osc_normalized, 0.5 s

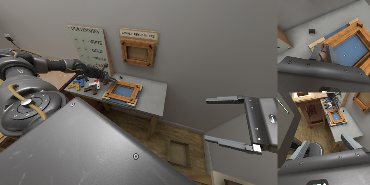R 327 -75 342, -8 79 -61, 97 21 14, 110. L 475 529 52, 60 -30 -74, -45 -89 0, 26. Camera 114 43 609, 52 34 -78, 55 -83 0

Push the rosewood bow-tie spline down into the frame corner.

[0.000, 0.001, 0.000, 0.000, 0.000, 0.001, -1.00, 0.014, -0.003, 0.133, 0.000, -0.005, -0.006, 0.53]
